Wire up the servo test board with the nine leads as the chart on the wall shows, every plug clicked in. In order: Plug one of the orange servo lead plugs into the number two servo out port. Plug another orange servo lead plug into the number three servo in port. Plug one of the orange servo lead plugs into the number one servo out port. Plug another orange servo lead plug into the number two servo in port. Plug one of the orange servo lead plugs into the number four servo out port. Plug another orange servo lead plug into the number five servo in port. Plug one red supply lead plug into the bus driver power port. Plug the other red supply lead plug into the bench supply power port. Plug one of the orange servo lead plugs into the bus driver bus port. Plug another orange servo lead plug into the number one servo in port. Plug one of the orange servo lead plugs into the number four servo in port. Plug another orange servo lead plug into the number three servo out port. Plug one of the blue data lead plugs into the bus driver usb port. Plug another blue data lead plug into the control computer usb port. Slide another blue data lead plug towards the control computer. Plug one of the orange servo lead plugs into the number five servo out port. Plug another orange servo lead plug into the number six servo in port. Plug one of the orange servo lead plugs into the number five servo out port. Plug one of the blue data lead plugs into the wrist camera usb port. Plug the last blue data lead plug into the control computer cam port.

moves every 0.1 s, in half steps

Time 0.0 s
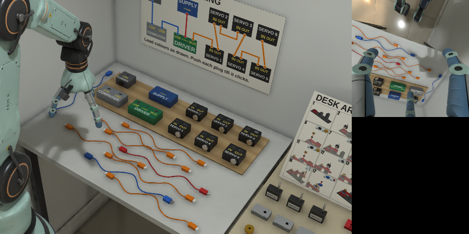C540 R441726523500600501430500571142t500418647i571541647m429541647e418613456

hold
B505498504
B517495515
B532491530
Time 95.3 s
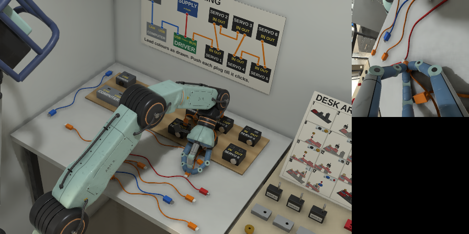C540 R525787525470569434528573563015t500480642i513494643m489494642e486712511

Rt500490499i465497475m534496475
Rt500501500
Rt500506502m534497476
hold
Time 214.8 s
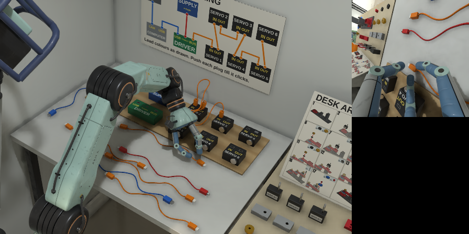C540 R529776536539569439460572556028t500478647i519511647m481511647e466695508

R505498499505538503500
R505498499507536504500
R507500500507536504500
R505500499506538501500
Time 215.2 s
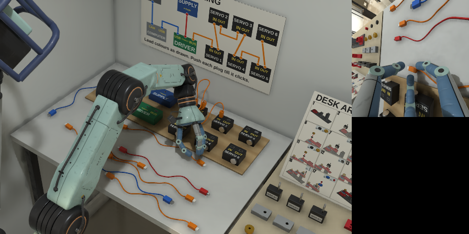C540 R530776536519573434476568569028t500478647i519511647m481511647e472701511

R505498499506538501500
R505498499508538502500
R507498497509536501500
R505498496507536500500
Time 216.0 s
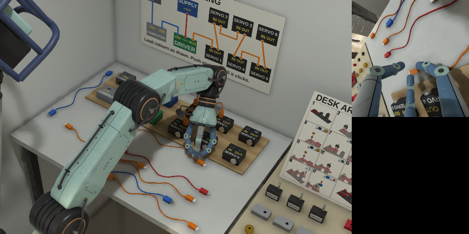C540 R530776536483580443518560578028t500478647i519511647m481511647e482708511

R505498496507538497500
R505498496507538497500
R504498498507536497500
R504500498507536497500
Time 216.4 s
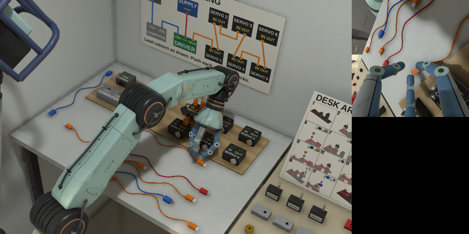C540 R531775535470583453541555573028t500478647i519511647m481511647e486709508

R504498498507538497500
R505498496508538495500
R503498495506538494500
R502498497506538494500
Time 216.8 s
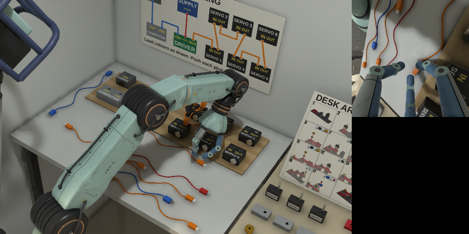C540 R531775535462586467562550561028t500478647i519511647m481511647e488707504

R504498498506536494500
R504498498504536493500
R502498497503538495500
R502498497504538493500
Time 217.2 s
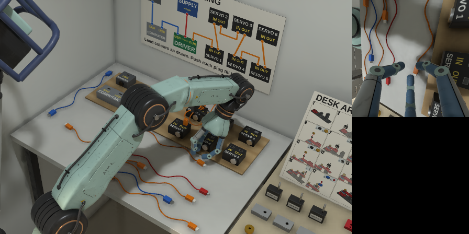C540 R532775535459589481578545542028t500478647i519511647m481511647e487703499

R502500497504536493500
R502498497502536492500
R504498498502538492500
R502498497502538492500
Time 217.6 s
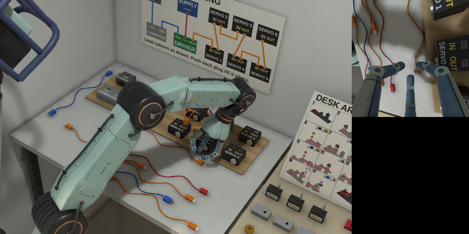C540 R533775535460592495590540519028t500478647i519511647m481511647e485698495

R502498497500536493500
R502498497500536493500
R501500498501538491500
R501498498501538491500
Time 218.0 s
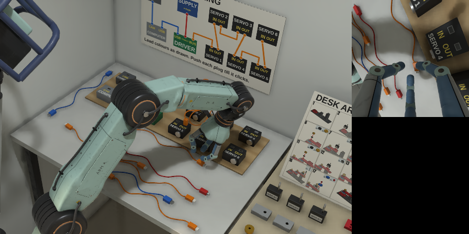C540 R533775534466594506594535493028t500478647i519511647m481511647e481694491

R501498498498536492500
R502500497497536493500
R501498498498538492500
R501498498498538492500
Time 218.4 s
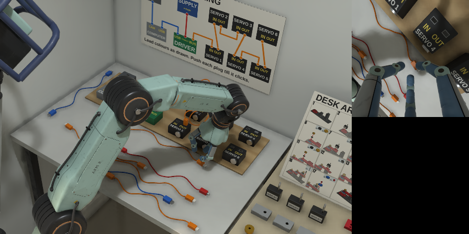C540 R534774534474596513590529467028t500478647i519511647m481511647e477689488

R501498498497536493500
R501500498497536493500
R501500498495536492500
R503500499495534492500
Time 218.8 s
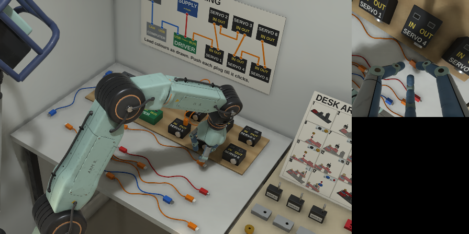C540 R534774534483597517578524443028t500478647i519511647m481511647e472686486

R509504496496524495500
R514510492498512499500
R510508495
hold
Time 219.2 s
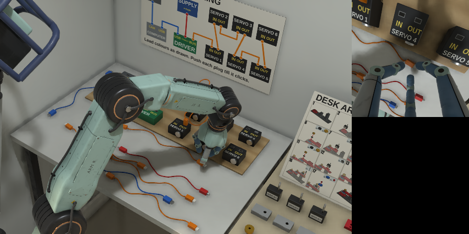C540 R536776533486598517571522433028t500478647i519511647m481511647e472686486

hold
R496494502502490501500t500501500i499499500m501499500
R493488503503478502500t500504499i494496498m505497498
R496490502504470505500t500501500i499499500m500499500
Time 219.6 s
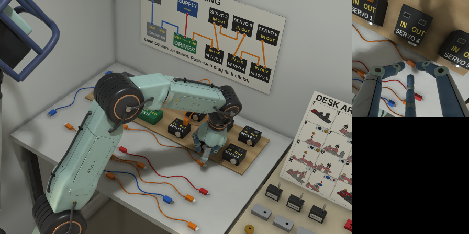C540 R535774533484597517576523439025t500479646i517510647m482510646e472686486

R499496502503464507500m500500501
R499500502503462507500m498501501
R498500503505462508500
R498498503504464509500
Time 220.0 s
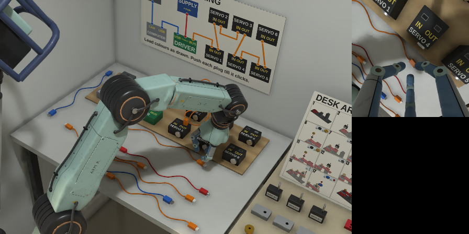C540 R535774534475596514589528463025t500479646i517510647m482510647e476689488

R499500502502464508500
R499500502502462508500
R498500503502462508500
R498500503500464507500
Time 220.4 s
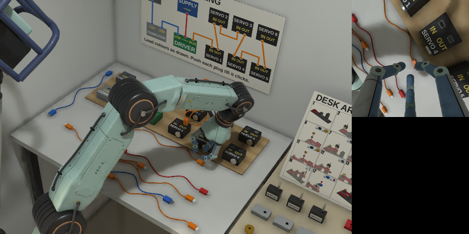C540 R534773534467594507593534489025t500479646i517510647m482510647e481693491

R498502503500464507500
R498502503500464507500
R498502503499462509500
R498500503498462508500
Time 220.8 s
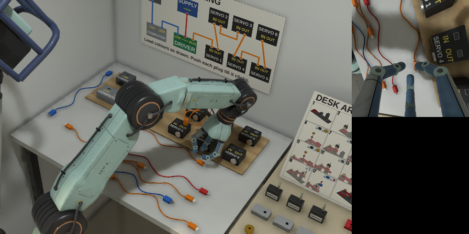C540 R534774534461592497591539515025t500479646i517510647m482510647e485698494

R498500503498464508500
R496502502498464508500
R496502502498462508500
R498502503498462508500
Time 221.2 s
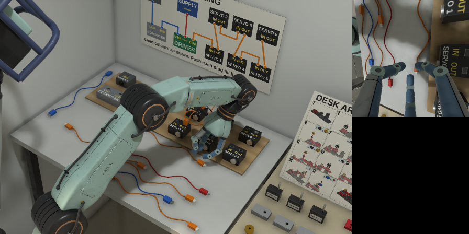C540 R533774534459590484581544539025t500479646i517510647m482510647e488703498

R498500503496462507500
R496502502494464506500
R495502504494464506500
R495502504496464507500
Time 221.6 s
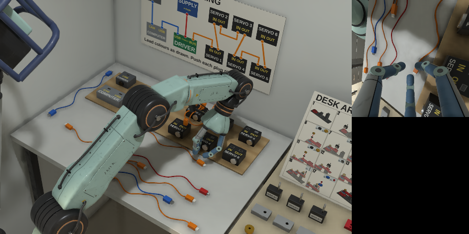C540 R532774535461587469565550558025t500479646i517510647m482510647e488707503

R497500505495462504500
R496500502495462504500
R495502504492462505500
R496502502492464505500
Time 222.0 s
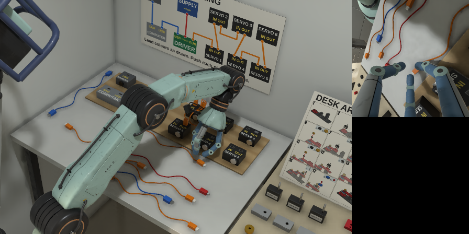C540 R532774535468584456544554571025t500479646i517510647m482510647e487709507

R495502504493464503500
R495500504493462503500
R495500504492462502500
R496502502492462502500
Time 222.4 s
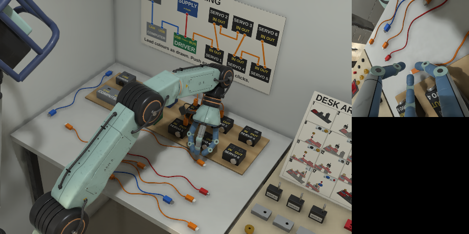C540 R531774535480581444522559578025t500479646i517510647m482510647e484709510

R495502501493464500500
R493502503493464500500
R493502503493462500500
R495502501493462500500
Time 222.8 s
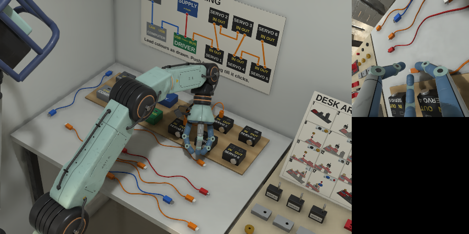C540 R531774536497577436500564577025t500479646i517510647m482510647e478706512

R495502501493464500500
R496500502492464498500
R493502503492462498500
R493502503494462499500
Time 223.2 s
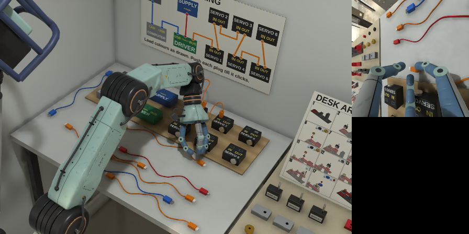C540 R530775536516573434479568570025t500479646i517510647m482510647e473702511

R495502501495462497500
R495502501493462496500
R495502501493464496500
R496502500493464496500
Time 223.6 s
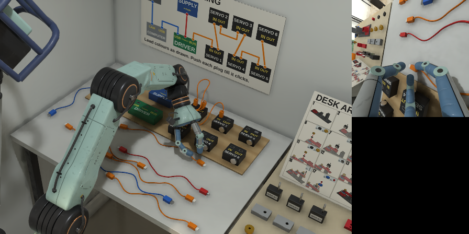C540 R530775536536569437463572558025t500479646i517510647m482510647e467696509

R496502500495462497500
R494502499496462495500
R496502500494462494500
R496502500494464494500
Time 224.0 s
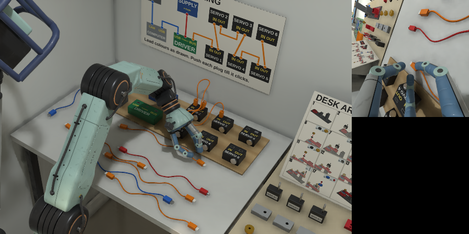C540 R529776536555565447451576542025t500479646i517510647m482510647e461691504

R495502501497464493500
R494502499497462493500
R495504497497466493500
R495512501499476497500
